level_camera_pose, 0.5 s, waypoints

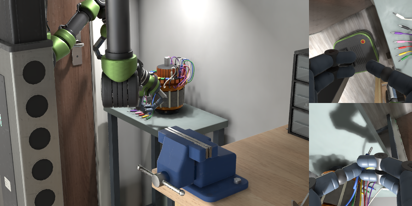R -15 616 1759, 13 91 39, -97 19 -13, 0, tips 0 -7 129, 12 4 129, -12 5 131. L -179 463 1876, -19 98 -4, 97 19 13, 13, tips 0 16 130, 12 -14 131, -12 -14 131. Base. Camera 672, 0 32 95, 100 1 0
R496654690513591539403519487000t500500500i500500500m500500500 L455616719481598496597519513013t500500500i500500500m500500500 B500500500

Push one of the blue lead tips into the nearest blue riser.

R499655684502600508408505461000t500503499m500496498
